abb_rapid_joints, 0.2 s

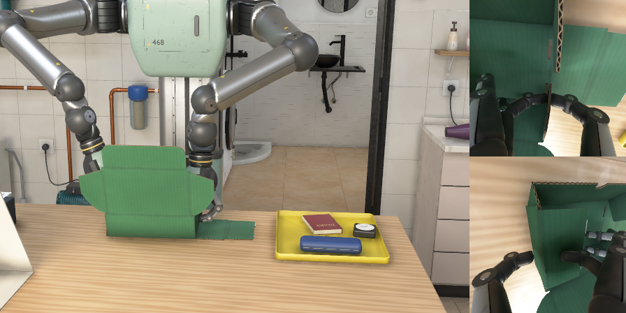R joints 87 36 -118 99 -42 4 59, 501 -99 67, 0 37 -93, -2 93 37, 39, tips 0 -30 129, 23 101 131, 0 27 126, -23 103 129. L joints 78 25 -106 88 -64 -12 62, 528 111 32, 7 -5 -100, -1 100 -5, 0, tips 0 11 129, 23 -89 140, 0 -7 133, -23 -78 145. Torso joints 891. Base. Camera 2025 312 595, -97 -7 -25, -7 100 1
T_ROB_R: MoveAbsJ [86.7,36.2,-117.6,98.5,-42.3,3.9,59.3], vmax, fine, tool0;
T_ROB_R: g_MoveTo 39.0;
T_ROB_R: Set_thumb [0.0,-30.0,129.0];
T_ROB_R: Set_index [23.0,100.8,130.8];
T_ROB_R: Set_middle [0.0,26.7,126.1];
T_ROB_R: Set_ring [-23.0,102.8,129.0];
T_ROB_L: MoveAbsJ [77.9,25.5,-106.2,87.6,-63.8,-12.1,61.8], vmax, fine, tool0;
T_ROB_L: g_MoveTo 0.3;
T_ROB_L: Set_thumb [0.0,11.5,129.2];
T_ROB_L: Set_index [23.0,-89.0,140.0];
T_ROB_L: Set_middle [0.0,-6.6,132.5];
T_ROB_L: Set_ring [-23.0,-78.1,145.4];
Set_torso [891.3];
Set_base [0.0,0.0,0.0];

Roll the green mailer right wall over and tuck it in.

T_ROB_R: MoveAbsJ [85.4,34.2,-118.3,96.2,-42.5,3.4,59.7], vmax, fine, tool0;
T_ROB_R: g_MoveTo 47.6;
T_ROB_R: Set_thumb [0.0,-29.3,128.3];
T_ROB_R: Set_index [23.0,102.9,129.4];
T_ROB_R: Set_middle [0.0,34.2,139.1];
T_ROB_R: Set_ring [-23.0,102.8,128.9];
T_ROB_L: MoveAbsJ [78.1,25.7,-105.9,87.8,-64.1,-11.7,61.8], vmax, fine, tool0;
T_ROB_L: g_MoveTo 2.5;
T_ROB_L: Set_thumb [0.0,13.5,128.2];
T_ROB_L: Set_index [23.0,-88.8,139.8];
T_ROB_L: Set_middle [0.0,-8.5,131.5];
T_ROB_L: Set_ring [-23.0,-78.0,145.5];
Set_torso [890.0];
Set_base [0.1,-0.1,0.0];
